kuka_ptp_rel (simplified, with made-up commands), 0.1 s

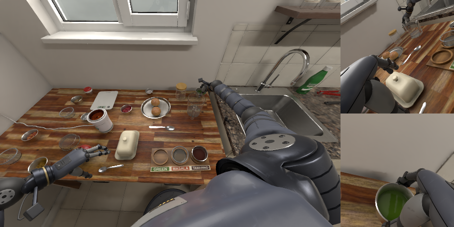R joints 34 52 -28 53 45 -35 45, 637 -601 70, 31 15 -94, 70 -70 12, 72, tips 15 2 125, 23 89 125, 6 89 125, -10 40 60, -21 40 54. L joints -1 52 -11 126 86 -56 -30, 389 159 172, 4 -36 -93, -47 82 -34, 95, tips 15 8 124, 24 -102 125, 6 -102 125, -10 -40 66, -21 -39 60. Torso joints 823. Base. Head -28 50. Camera 118 -37 670, 56 -31 -77, -48 -88 0

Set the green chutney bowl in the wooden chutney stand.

R: PTP_REL {A1 0.54, A2 1.38, A3 0.55, A4 2.44, A5 0.22, A6 -2.58, A7 0.57}
R: GRIP(57.5)
R: SET_ring({ring_x 0.1, ring_y 0.9, ring_z -1.6})
R: SET_little({little_x -0.3, little_y 0.8, little_z -1.1})
L: GRIP(94.9)
